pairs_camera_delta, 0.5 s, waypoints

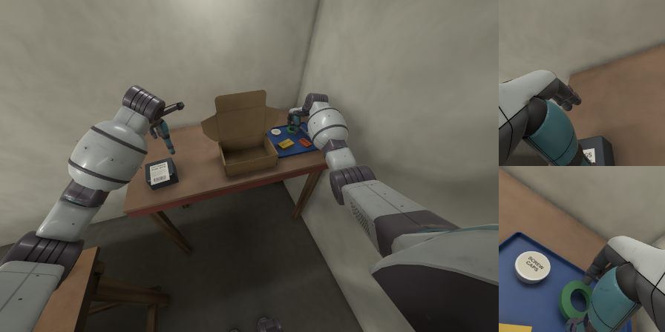R 265 -233 1035, 1 66 75, -27 -72 64, 39, tips 21 17 153, 21 98 155, 8 54 90. L -362 -103 720, 0 66 75, 67 56 -49, 119, tips 21 14 152, 30 -130 154, 6 -130 154. Base. Camera 664, 0 -67 -75

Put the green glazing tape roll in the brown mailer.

R: position x=+0 y=-11 z=-13 rotation rx=-0.1 ry=+0.0 rz=+0.0 grip=-15 thumb thumb_x=+1 thumb_y=+15 thumb_z=-2 index index_x=+2 index_y=-15 index_z=-2 middle middle_x=+0 middle_y=+0 middle_z=-8 | L: position x=+0 y=+1 z=+0 | base forward=+0 left=+0 turn_left=+0.0
